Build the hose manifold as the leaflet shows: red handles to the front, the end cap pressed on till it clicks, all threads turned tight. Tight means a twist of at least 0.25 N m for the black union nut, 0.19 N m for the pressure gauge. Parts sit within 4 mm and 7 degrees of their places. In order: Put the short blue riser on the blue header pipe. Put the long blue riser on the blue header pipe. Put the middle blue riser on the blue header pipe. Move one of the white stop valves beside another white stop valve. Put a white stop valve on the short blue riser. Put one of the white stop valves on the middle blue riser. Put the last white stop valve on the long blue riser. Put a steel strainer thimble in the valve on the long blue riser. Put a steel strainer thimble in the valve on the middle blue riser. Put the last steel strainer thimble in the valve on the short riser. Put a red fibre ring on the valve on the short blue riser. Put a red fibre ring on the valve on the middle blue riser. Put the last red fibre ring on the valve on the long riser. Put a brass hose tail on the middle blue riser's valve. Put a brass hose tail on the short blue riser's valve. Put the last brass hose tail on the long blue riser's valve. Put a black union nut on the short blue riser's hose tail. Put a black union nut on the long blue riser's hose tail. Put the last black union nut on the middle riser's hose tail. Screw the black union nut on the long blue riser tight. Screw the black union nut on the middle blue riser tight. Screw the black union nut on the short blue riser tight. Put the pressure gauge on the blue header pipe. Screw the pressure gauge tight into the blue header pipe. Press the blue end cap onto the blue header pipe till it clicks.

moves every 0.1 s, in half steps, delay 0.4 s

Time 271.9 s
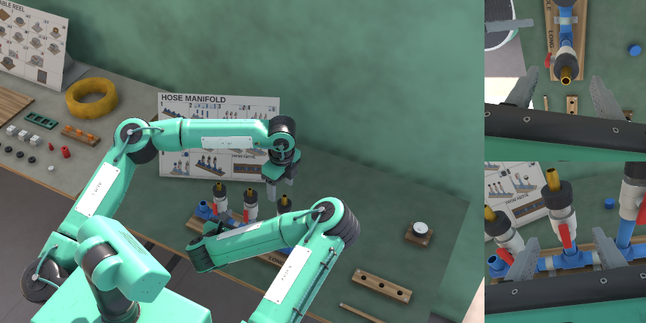C546 R485815502546534582587500451068e539750442 L511788504500600500549500587066e418739505

L470498513501398499500
L472498514501398499500
L470498513501398501500e482474493
L473496513501398501500e482470490
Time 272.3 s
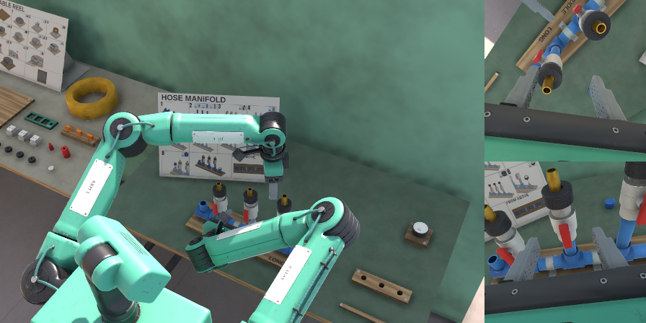C546 R485815502545534582588500452068e539751442 L505788507499600500474500596066e413733504

L473496513503398500500e482472490
L472500514501398499500e482476490
L473502513500398500500
L473504513500396500500
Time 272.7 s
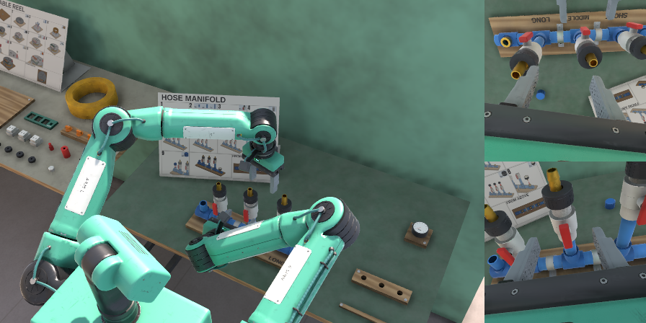C546 R485815502545534582588500452068e539750442 L499788510500600500414500551066e407727503

L477512508501398501500
L483520506501398501500
L492526503501400501500
L497526500503406500500e517482477
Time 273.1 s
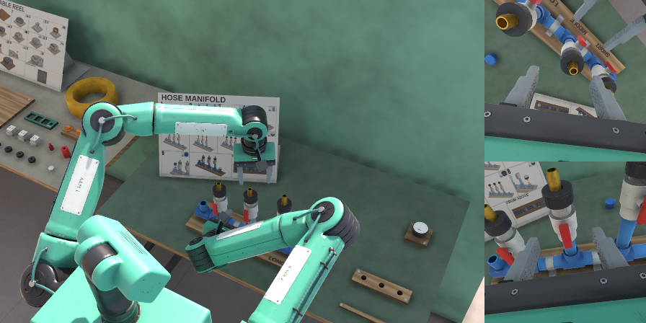C546 R485815502545534582588500452068e539751442 L494789513500600499403500477066e403721501

L499516499501440499500e514488483
L497502497500478500500e507498496
L497498497
hold
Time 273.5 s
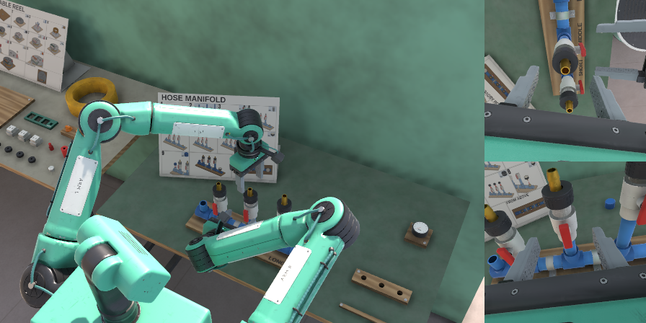C546 R485815502545534582588500452068e539751442 L492795515500600500445500417066e404717496

hold
hold
R500498497 L500498497
R501498499
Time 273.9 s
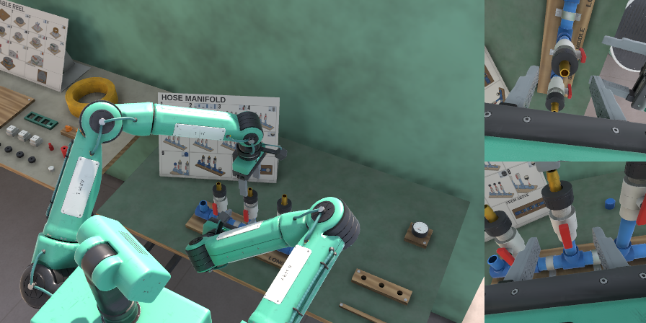C546 R485815502545534582588500452068e539751442 L492795515500600500453500412066e404716496

R501498499 L500498497
hold
hold
hold
R507506518 L497520497
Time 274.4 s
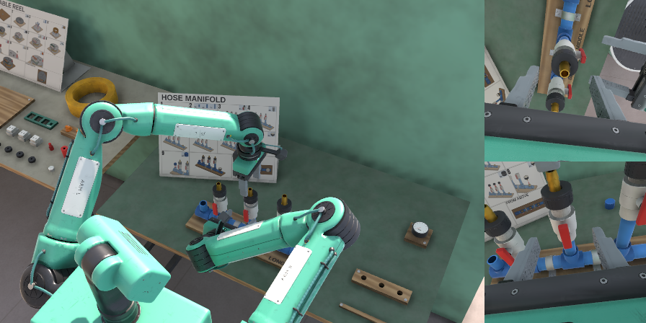C546 R485815502545534582588500452068e539750442 L492795514500600500453500412066e404716496

R518514538 L496544499
R527520550 L497556500
R527520550 L500554500
R521516541 L499546496
R517510531 L496534496
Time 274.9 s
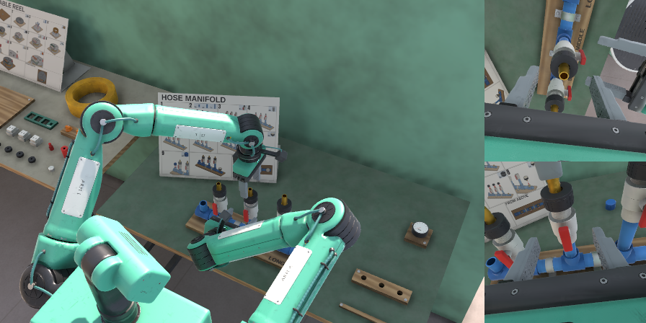C546 R487817506546534582587500452068e540751442 L492800514500600499453500412066e405717497

R507504516 L497518497
hold
R499500499
R499498499500500500460 L499498499500500500471
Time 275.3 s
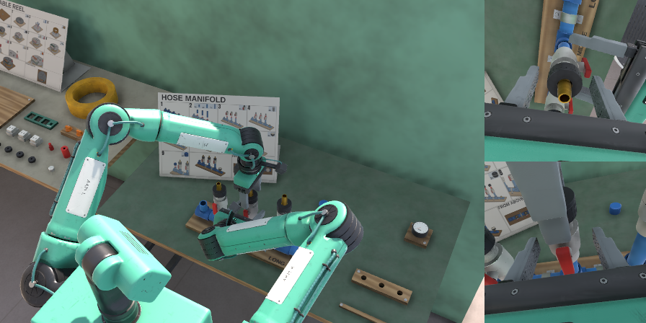C546 R493821515545534582587500451068e541754442 L492810514500600499453500412066e407721499

R499498499500500500460
R499498499500500500460
R500498497500500500460
R501500496500500500490
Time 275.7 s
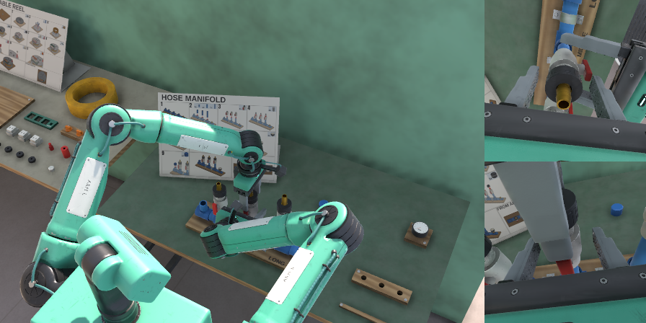C546 R493821516545534582587500452068e541754442 L492811514500600499453500412065e407721499

R500500497500500500490
R500500497500500500490 L497498500500500500494
hold
L499498499
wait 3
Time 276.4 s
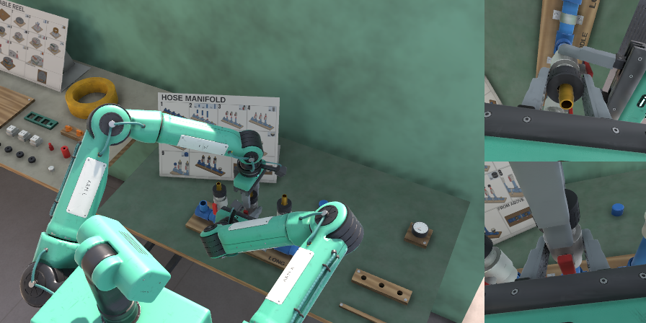C546 R493821516545534583588501452041e541754442 L492811514500600499453499412041e407721499

hold
L499498499500546500500
L499498499500590500500
L499498499499606499500
L499498499497608500500
L499498499497606500500
L499498499497606500500e494532523
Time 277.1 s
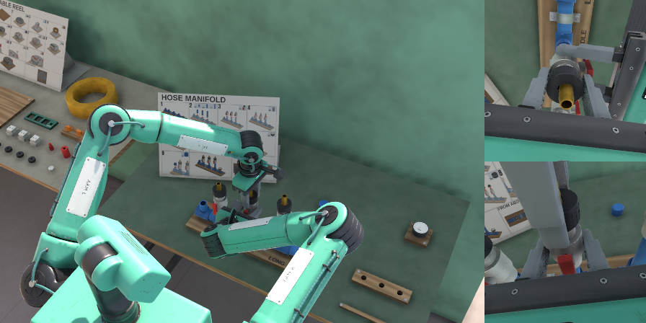C546 R493821516545534583588501452041e541754442 L492811514500600500427500432041e406724502

L499498499497608500500
L500500497499608499500
L500500497500606500500
L500500497497608500500
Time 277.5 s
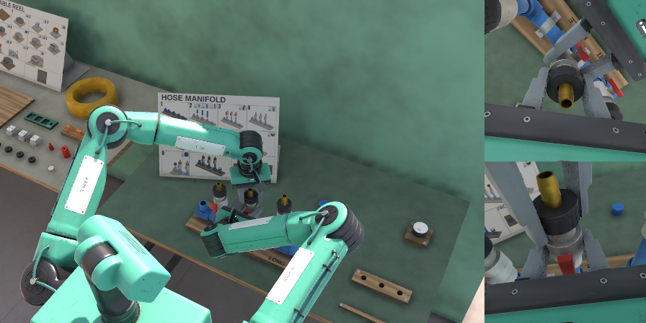C546 R493821516545534582588501452041e541754441 L491811514500600500400500505041e403731507

L501500499497608500500
L501500499497606500500e499528513
R499498496500500497500 L501500496497608500500
L501500496497606500500
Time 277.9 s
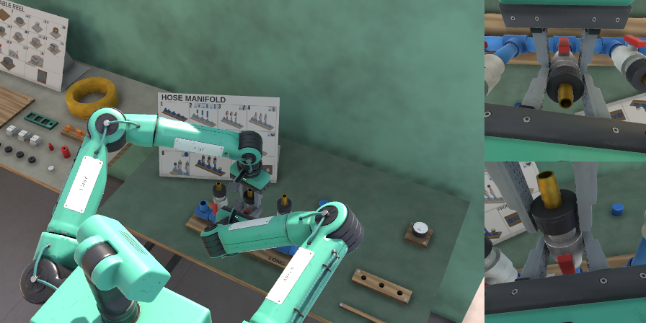C546 R493821516545534582588501452041e541754441 L491811514499600500435499576041e401738512

L501500496497606500500
L501500496497608500500
L501500496497608500500e503524508
L501500496496606501500
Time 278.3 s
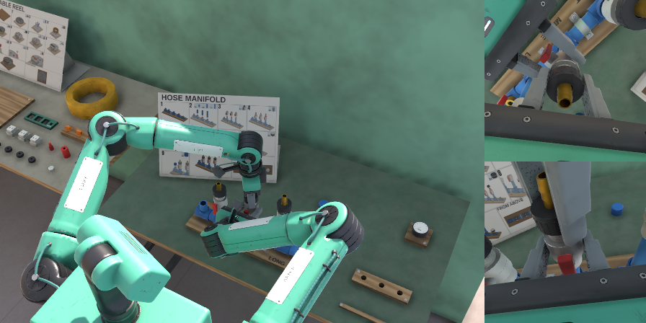C546 R493821516545534582587501451041e541754441 L491811515499600501509499600041e400743514

L501500493496606501500
L500500494499608501500
R499500499 L500500494499608501500
L500500494497608503500e507520504
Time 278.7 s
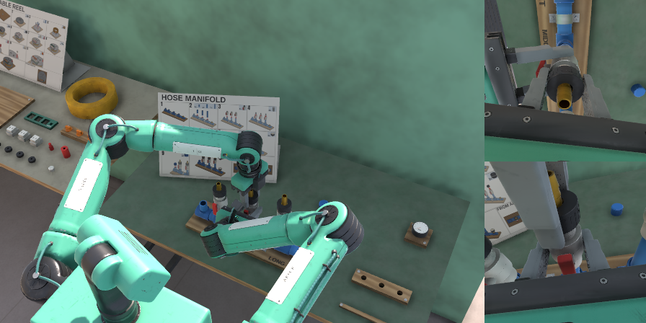C546 R493821516545534582587501451041e541754441 L491811515500600501578499563041e399748516

L500500494497608503500
L500500494499606501500
L500500494500606503500
L500500494500600503500
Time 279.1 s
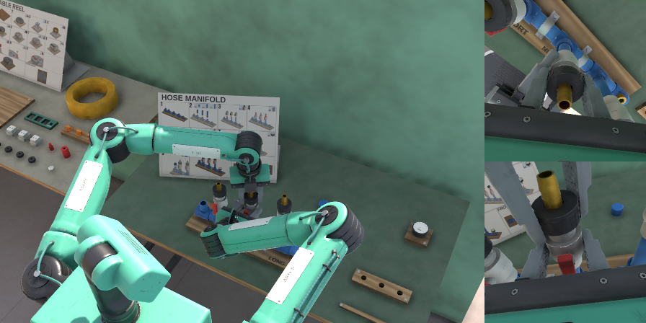C546 R493821516545534582587501451041e541754442 L491811515501600501599499487041e398753518

L499500496500564503500
Le508498497
L500500497
hold
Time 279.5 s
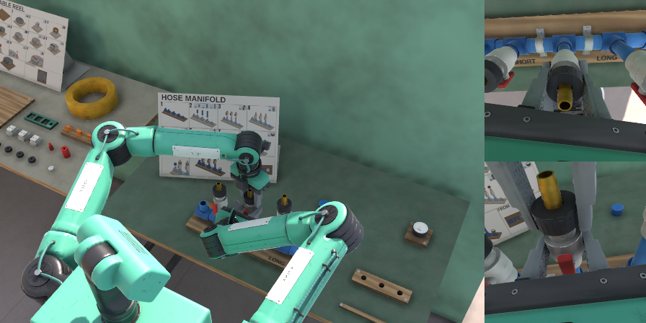C546 R493821516545533583587501452041e541754442 L492812515501600500561499421041e398757519

L500500497500500500515
hold
hold
hold
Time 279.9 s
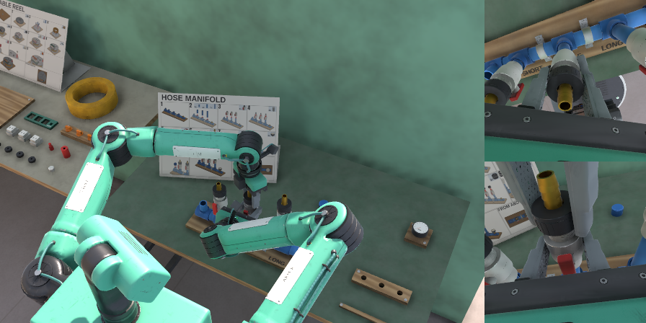C546 R493821516545533583588501452041e541754442 L492812515501600500553500415041e399756519

L500496497501494501500
L500498497501456501500
L500498497500414500500
L499498499500394500500
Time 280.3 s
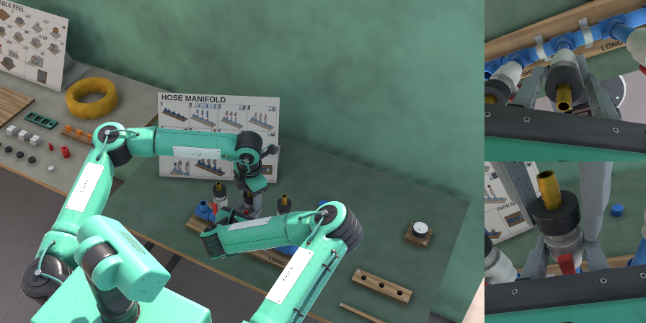C546 R493821516545533583588500452041e541754442 L492812514501600500553499415056e398757519

L497498500500392500500e503482494
L499498499501394499500
L500496497503392500500
L500498497501392501500
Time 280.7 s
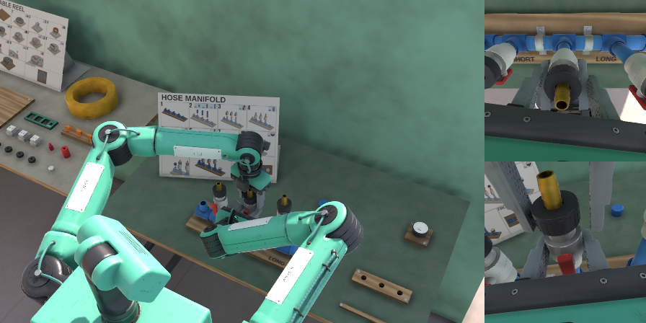C546 R493821516545533583588500452041e541754442 L492812514500600500589500454056e399755519

L500498500500392500500e504482493
L499498499501392499500
L497498497503392500500
L499498499503392500500
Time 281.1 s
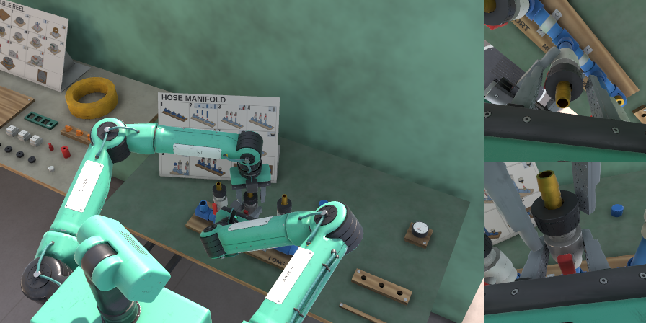C546 R493821516545533583588500452041e541754442 L492812514500600500595500533056e399750517

L500498497501394499500e507478490
L499496499501392499500
L500496497500392500500
L499498499500392500500
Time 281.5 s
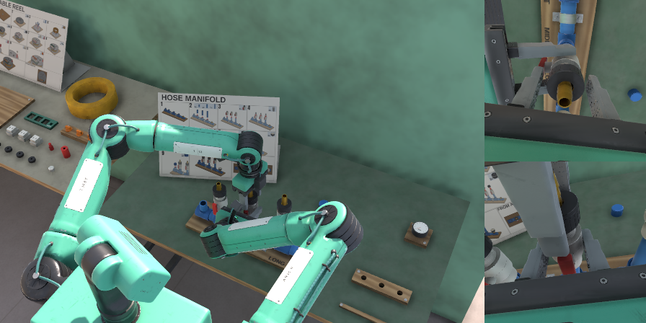C546 R493821516545533583588500452041e541754442 L492812514500600500541500591056e400746515

L499498499503392500500e510474484
L499498499503392500500
L500496497500392500500
L500498497500392500500
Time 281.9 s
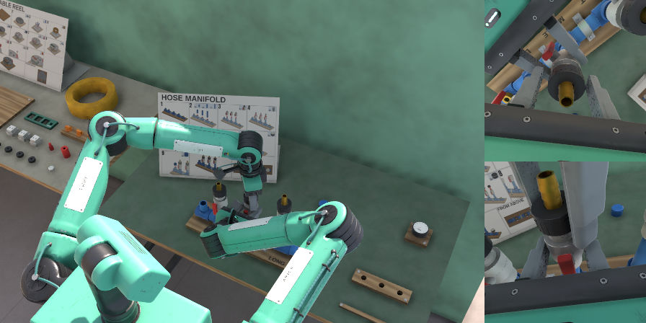C546 R493821516545533583588500452041e541754442 L492811514500600500462500593056e400741513

L499498499501392501500e514472480
L499496499503392500500
L499496499503394500500
L499498499500394500500
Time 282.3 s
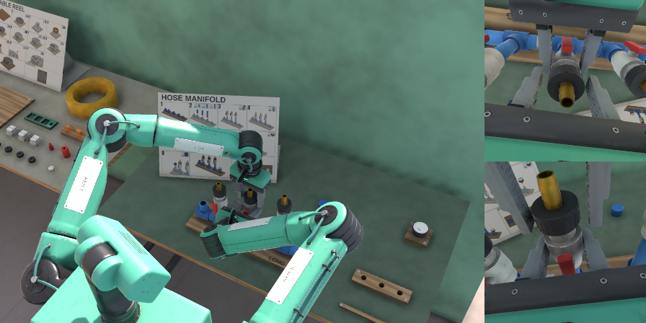C546 R493821516545533583588500452041e541754442 L492811514500600499407500536056e402735510

L499498499500392500500
L500498497501392501500e521470470
L500498497503400500500
L499498499503438500500
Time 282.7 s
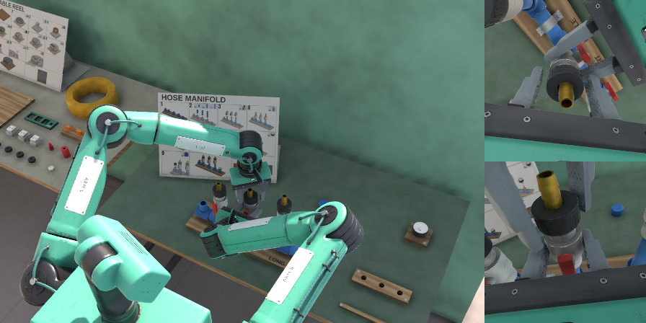C546 R493821516545533583588500452041e541754442 L492811514500600499410500457056e404728505

L497498500500480500500
hold
L499498499500500500481
L500498497500500500500
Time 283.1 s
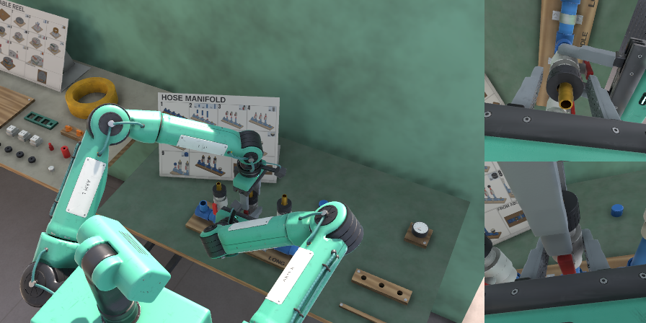C546 R493821516545533583588500452041e541754442 L492811514500600500457500410056e407721499

hold
hold
L500500497500508500500
L500500497500546500493
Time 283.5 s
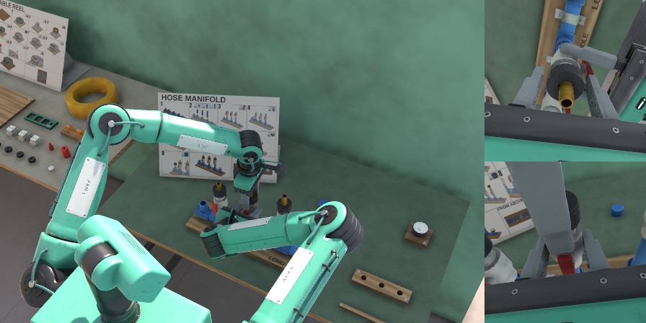C546 R493821516545533583588500452041e541754442 L492811514500600500458500409042e407721499

L500500497499586501504
L500500497497604500500
L500500497497608500500
L500500497497610500500
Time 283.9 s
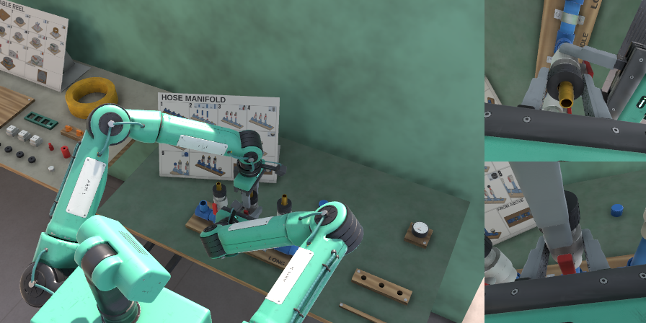C546 R493821516545533583587501452041e541754442 L492811514500600500445500416041e406722500

L499500496497608500500e493534524
L499500496497608500500
L499500496499608501500
L500500497499608501500
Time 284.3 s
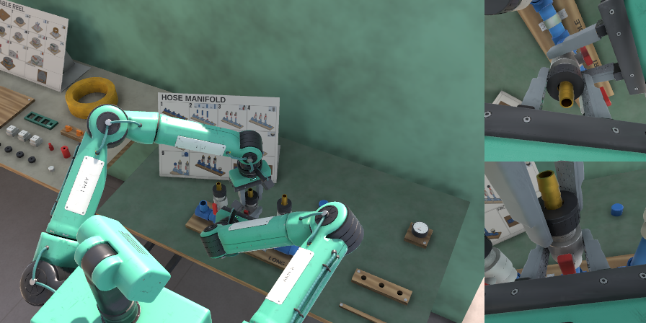C546 R493821516545534582587501452041e541754441 L492811515500600500402500481041e403730506

L500498497499608501500
L500498497499606501500e500530514
L500498497499608501500
L500498497499608501500
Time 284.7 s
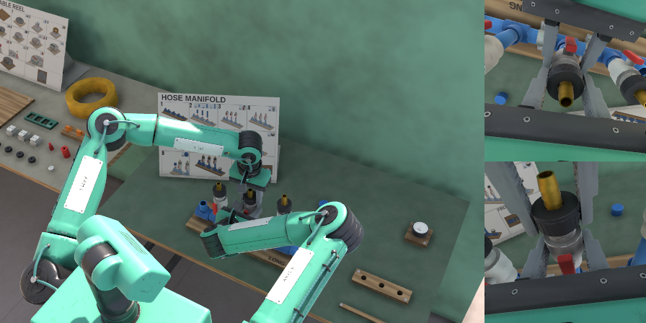C546 R493821516545534583587501452041e541754442 L492811514500600500419500559041e401736511

L500498497497608500500
L500498497497608500500e499526510
L500498497497608500500
L500498497497608500500
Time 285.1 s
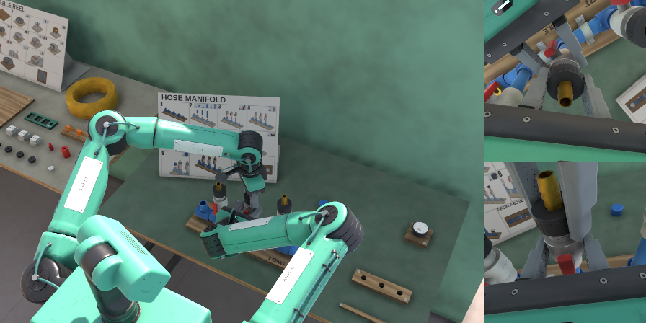C546 R493821516545534583587501451041e541754442 L492811515500600501487499599041e400742514

L500498497499608501500
L500498497499608501500e504522507
L499498496497608503500
L499498496497608503500
